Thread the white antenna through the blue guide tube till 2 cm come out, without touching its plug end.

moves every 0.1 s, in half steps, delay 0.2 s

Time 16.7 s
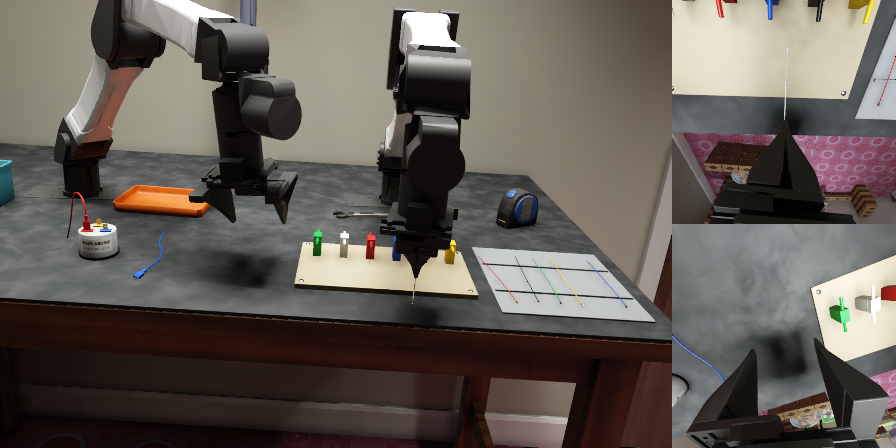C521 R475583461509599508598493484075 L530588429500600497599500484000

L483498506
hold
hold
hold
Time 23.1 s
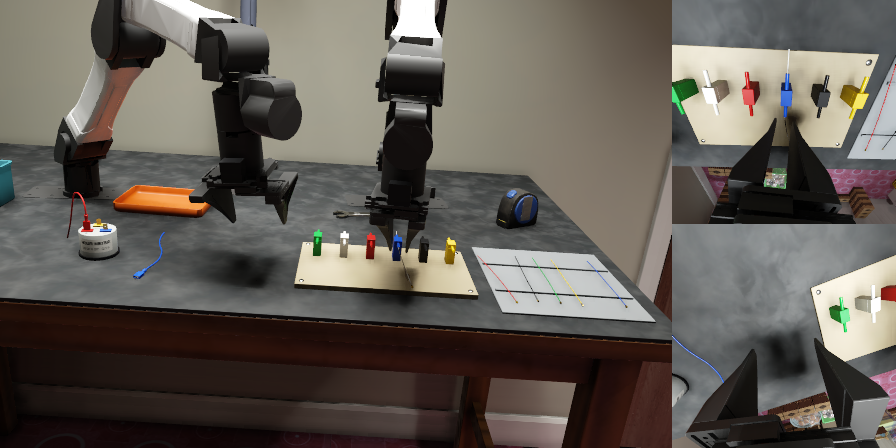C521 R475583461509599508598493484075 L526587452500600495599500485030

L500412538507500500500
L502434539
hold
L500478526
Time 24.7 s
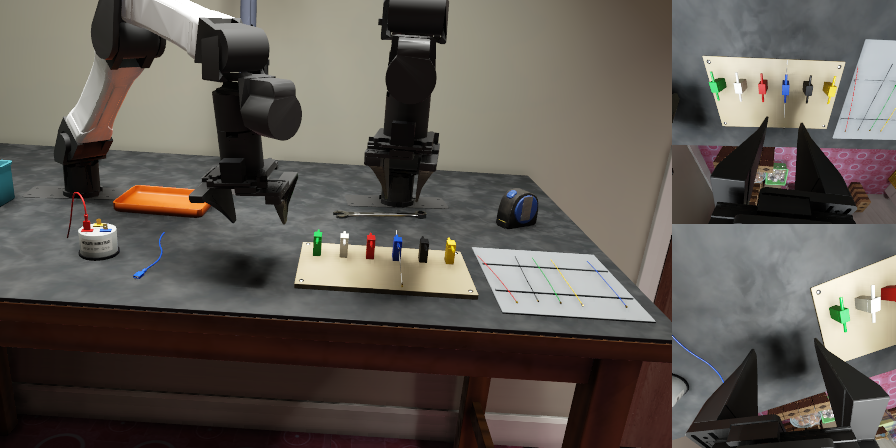C521 R475583461509599508598493484075 L526570456500600496599500484040

hold
hold
hold
hold
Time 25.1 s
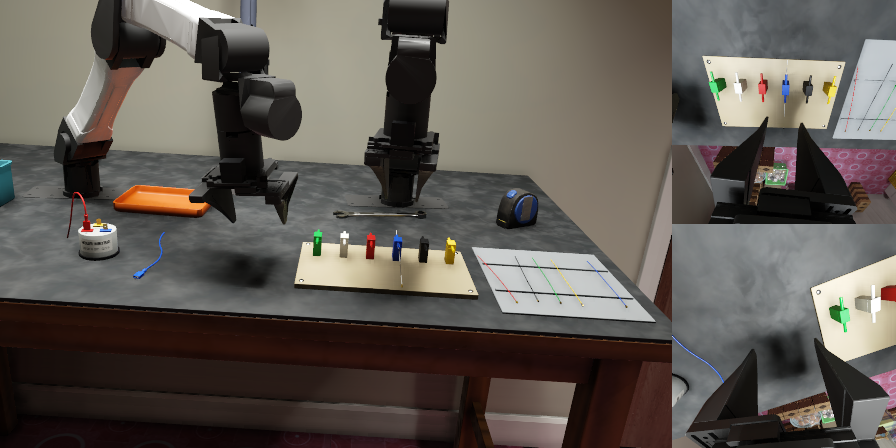C521 R475583461509599508598493484075 L526570456500600496599500484040

hold
hold
hold
hold
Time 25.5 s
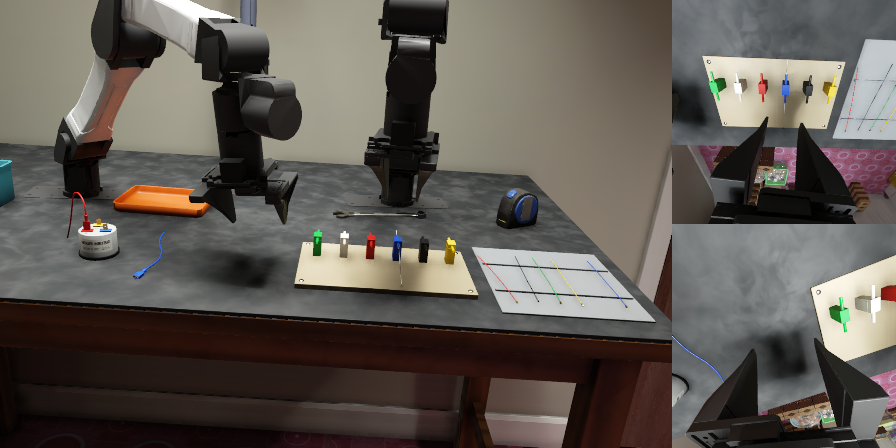C521 R475583461509599508598493484075 L526570456500600496599500484040

hold
hold
hold
hold
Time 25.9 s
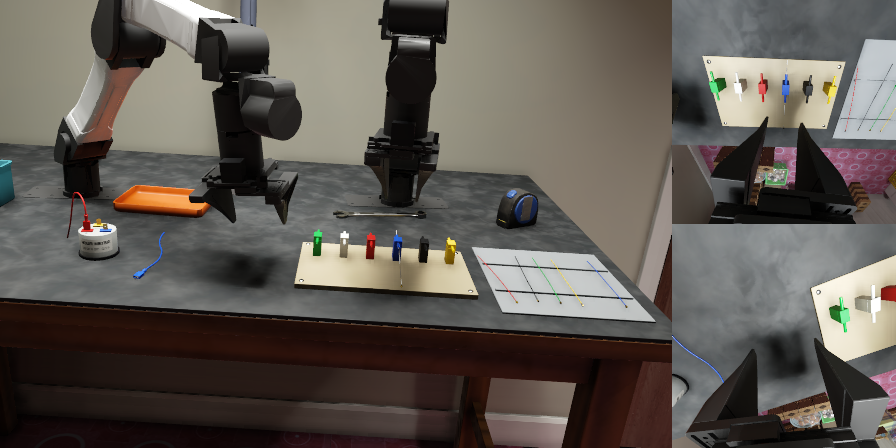C521 R475583461509599508598493484075 L526570456500600496599500484040

done
